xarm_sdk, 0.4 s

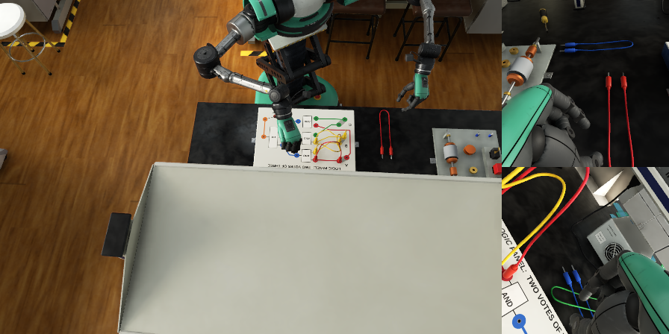R 613 -335 153, 14 -13 -98, 99 -3 15, 8, tips 15 30 124, 15 63 125, 6 43 74, -10 40 65, -21 39 59. L 616 168 92, -8 -48 -87, -99 13 2, 19, tips 15 -24 124, 15 -71 125, 7 -44 74, -10 -40 66, -21 -39 59. Base. Camera 1138 -640 1396, -39 10 -92, 42 90 -8
right.set_servo_cartesian([613.0, -335.1, 152.9, 171.4, 7.3, 87.0])
right.set_gripper_position(74)
right.move_thumb(15.2, 29.8, 123.9)
right.move_index(15.5, 63.3, 125.2)
right.move_middle(6.5, 42.9, 73.7)
right.move_ring(-9.9, 39.8, 65.4)
right.move_little(-20.9, 39.2, 59.1)
left.set_servo_cartesian([616.4, 167.5, 92.2, 178.7, -29.2, -96.9])
left.set_gripper_position(164)
left.move_thumb(14.8, -23.6, 124.1)
left.move_index(15.4, -70.6, 125.3)
left.move_middle(6.6, -43.7, 74.1)
left.move_ring(-9.7, -40.1, 65.9)
left.move_little(-21.1, -39.2, 59.3)
base.move(0.0, 0.0, 0.0)

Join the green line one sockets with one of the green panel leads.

right.set_servo_cartesian([675.6, -433.2, 109.3, 173.8, 23.9, 94.7])
right.set_gripper_position(90)
right.move_thumb(15.2, 28.8, 123.9)
right.move_index(15.5, 64.3, 125.2)
right.move_middle(6.5, 43.9, 74.7)
right.move_ring(-9.9, 39.8, 66.4)
right.move_little(-20.9, 39.2, 60.1)
left.set_servo_cartesian([657.4, 122.4, 77.9, 179.6, -30.5, -86.1])
left.set_gripper_position(166)
left.move_thumb(14.9, -23.4, 124.2)
left.move_index(15.3, -70.7, 125.3)
left.move_middle(6.5, -44.1, 73.3)
left.move_ring(-9.8, -40.1, 65.3)
left.move_little(-21.7, -39.2, 59.4)
